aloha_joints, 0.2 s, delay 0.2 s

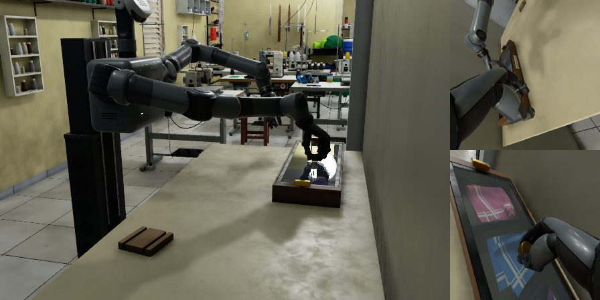R joints 78 9 -71 50 62 -53 26, 702 133 71, -3 -4 -100, 82 57 -5, 12, tips 16 30 122, 25 62 124, 6 56 124, -13 55 121. L joints 25 108 -38 100 144 -53 -100, 499 453 120, 33 7 -94, -17 99 1, 34, tips 17 -21 123, 26 -72 125, 6 -72 124, -15 -73 121. Torso joints 606. Base. Camera 792 -1398 501, -26 93 -26, 96 26 -1
[0.430, 1.879, -0.665, 1.750, 2.522, -0.916, -1.742, 0.36, 0.017, -0.021, 0.123, 0.026, -0.072, 0.125, 0.006, -0.072, 0.124, -0.015, -0.073, 0.121, 1.365, 0.149, -1.239, 0.881, 1.082, -0.919, 0.461, 0.13, 0.016, 0.030, 0.122, 0.025, 0.062, 0.124, 0.006, 0.056, 0.124, -0.013, 0.055, 0.121, 0.606, 0.000, 0.000, 0.000]

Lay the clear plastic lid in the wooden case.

[0.429, 1.880, -0.665, 1.750, 2.522, -0.916, -1.743, 0.36, 0.017, -0.021, 0.123, 0.026, -0.072, 0.125, 0.006, -0.072, 0.124, -0.015, -0.073, 0.121, 1.364, 0.152, -1.240, 0.889, 1.078, -0.919, 0.466, 0.20, 0.016, 0.026, 0.123, 0.025, 0.066, 0.124, 0.006, 0.060, 0.125, -0.013, 0.059, 0.120, 0.606, 0.000, 0.000, 0.000]
